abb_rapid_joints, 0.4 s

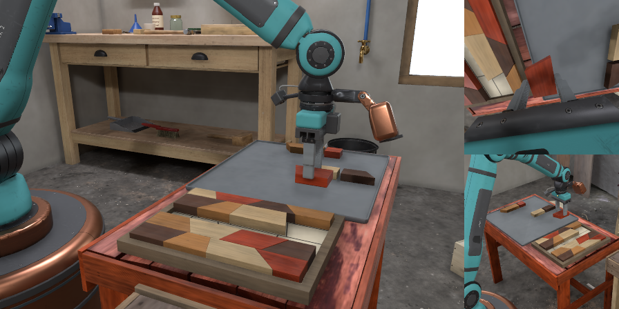R joints -13 24 102 0 54 16, 798 166 653, 0 0 -100, 6 100 0, 50. Camera 939 -603 926, -36 88 -30, 93 38 -1
MoveAbsJ [-12.6,23.8,102.0,0.2,54.0,15.9], vmax, fine, tool0;
g_MoveTo 50.0;

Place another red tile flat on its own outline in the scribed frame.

MoveAbsJ [-3.9,24.2,102.3,-0.2,53.3,7.4], vmax, fine, tool0;
g_MoveTo 40.1;
